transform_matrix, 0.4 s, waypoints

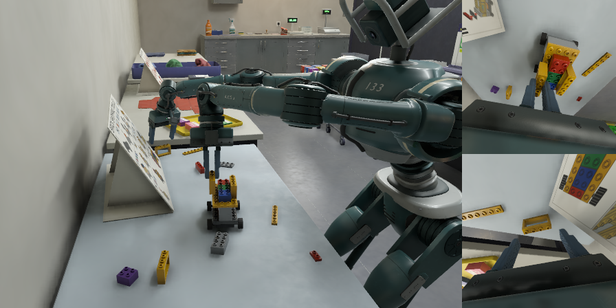R 646 -509 73, 17 -29 -94, 87 50 0, 80. L 521 3 133, 5 35 -94, -99 13 -1, 14. Base. Camera 642 894 533, -18 -92 -36, -98 19 0
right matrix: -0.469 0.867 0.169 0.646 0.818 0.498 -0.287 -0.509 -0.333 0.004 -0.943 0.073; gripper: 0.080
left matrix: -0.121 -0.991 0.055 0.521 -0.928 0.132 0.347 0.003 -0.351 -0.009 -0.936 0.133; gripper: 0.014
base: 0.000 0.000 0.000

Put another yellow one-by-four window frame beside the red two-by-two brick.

right matrix: -0.471 0.865 0.171 0.646 0.817 0.501 -0.286 -0.509 -0.333 0.005 -0.943 0.067
left matrix: -0.123 -0.991 0.056 0.521 -0.928 0.135 0.346 0.003 -0.351 -0.010 -0.936 0.134; gripper: 0.000
